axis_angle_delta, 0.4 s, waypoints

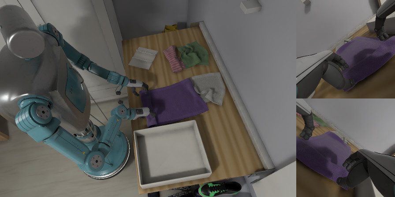R 453 -92 840, 20 11 -97, 98 -2 19, 39, tips 15 20 124, 21 74 126, 4 74 125. L 447 83 839, 20 -12 -97, -98 -2 -19, 39, tips 15 -20 124, 21 -74 125, 4 -75 125. Base. Camera 465 -670 1915, 1 55 -84, 98 -18 -11

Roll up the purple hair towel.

right position: -0.6 0.0 -2.2; rotation: 0.07 -1.00 0.00 1.8; gripper: 3.7; thumb: 0.0 0.1 0.0; index: 0.0 0.0 0.0; middle: 0.0 -0.2 0.0
left position: -0.6 0.0 -2.2; rotation: 0.07 -1.00 0.00 1.8; gripper: 3.5; thumb: 0.1 -0.1 0.1; index: 0.0 0.2 0.0; middle: 0.0 0.2 0.0
base: 0.0 0.0 0.0
